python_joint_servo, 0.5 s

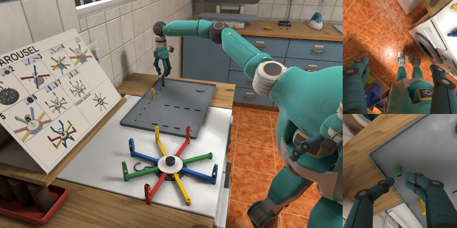R joints 98 123 -99 51 -59 86 25, 232 -792 82, -1 1 -100, -23 97 1, 23, tips 0 -20 145, 12 20 147, -12 19 146. L joints 118 64 -43 124 -58 112 6, 346 136 206, 0 0 -100, 0 -100 0, 126, tips 0 75 145, 12 -74 147, -12 -74 147. Torso joints 381. Base. Camera 807 272 589, -43 -73 -54, -86 51 -1
right.servo_j([1.711, 2.146, -1.731, 0.896, -1.037, 1.501, 0.430])
right.gripper.move(0.023)
right.move_thumb(0.000, -0.020, 0.145)
right.move_index(0.012, 0.020, 0.147)
right.move_middle(-0.012, 0.019, 0.146)
left.servo_j([2.057, 1.116, -0.751, 2.161, -1.019, 1.956, 0.106])
left.gripper.move(0.126)
left.move_thumb(0.000, 0.075, 0.145)
left.move_index(0.012, -0.074, 0.147)
left.move_middle(-0.012, -0.074, 0.147)
torso.move(0.381)
base.move(0.000, 0.000, 0.000)

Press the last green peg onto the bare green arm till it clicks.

right.servo_j([1.772, 2.135, -1.869, 0.921, -0.996, 1.419, 0.469])
right.gripper.move(0.009)
right.move_thumb(0.000, -0.014, 0.146)
right.move_index(0.012, 0.010, 0.147)
right.move_middle(-0.012, 0.013, 0.147)
left.servo_j([2.060, 1.117, -0.749, 2.160, -1.017, 1.958, 0.106])
torso.move(0.380)
